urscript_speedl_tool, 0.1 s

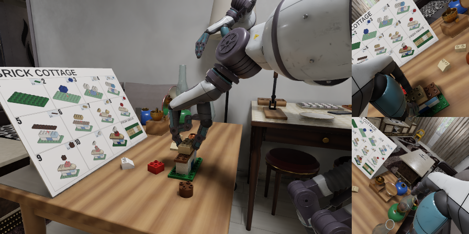R 177 -71 979, 0 100 0, -100 0 8, 119, tips 21 -14 152, 30 130 154, 6 130 155. L 33 187 512, -2 100 -2, 94 1 -34, 12, tips 23 -35 152, 23 -80 154, 9 -56 79. Camera 1024, 0 23 97, 100 -1 0

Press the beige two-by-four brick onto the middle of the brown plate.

speedl(in_tool([0.002, 0.001, 0.000, 0.00, 0.00, 0.00]), a=5) # right
rq_move(0) # right
set_thumb([0.000, 0.000, 0.000]) # right
set_index([0.000, 0.000, 0.000]) # right
set_middle([0.000, 0.000, 0.000]) # right
speedl(in_tool([-0.004, -0.006, -0.027, 0.01, 0.01, -0.15]), a=5) # left
rq_move(255) # left
set_thumb([0.000, 0.000, 0.000]) # left
set_index([0.000, 0.000, 0.000]) # left
set_middle([0.000, 0.000, 0.000]) # left
